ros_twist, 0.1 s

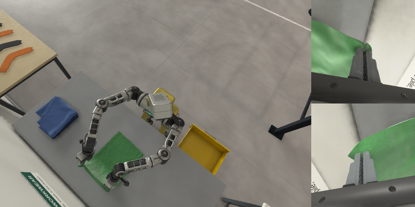R 688 -138 1000, 65 -1 -76, -76 1 -65, 3. L 694 110 1000, 65 -2 -76, 76 -2 65, 3. Base. Camera 507 267 2217, -37 -21 -91, -61 79 6

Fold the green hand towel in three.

right_twist: {linear: {x: 0.032, y: -0.002, z: -0.113}, angular: {x: 0.00, y: 0.00, z: 0.00}}
right_gripper: {position: 0.000}
left_twist: {linear: {x: 0.030, y: -0.003, z: -0.113}, angular: {x: 0.00, y: 0.00, z: 0.00}}
left_gripper: {position: 0.000}
cmd_vel: {linear: {x: 0.000, y: 0.000}, angular: {z: 0.00}}
